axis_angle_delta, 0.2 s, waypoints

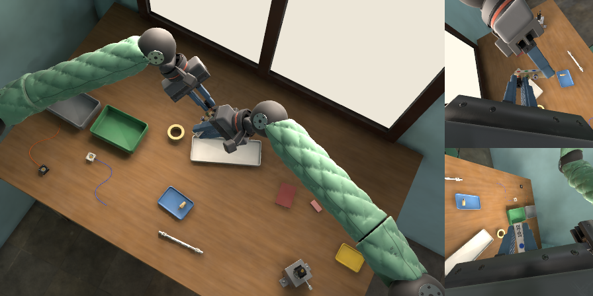R 716 -72 328, -15 77 -62, 9 64 77, 17. L 779 -68 367, -9 -64 -76, -71 58 -40, 11. Camera 242 -249 1471, 36 9 -93, 33 -94 4

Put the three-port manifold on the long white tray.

right position: 0.1 0.0 0.0; rotation: 0.85 0.07 -0.52 0.2; gripper: 0.0
left position: 0.0 0.0 0.0; rotation: -0.10 -0.64 -0.76 27.8; gripper: 0.0
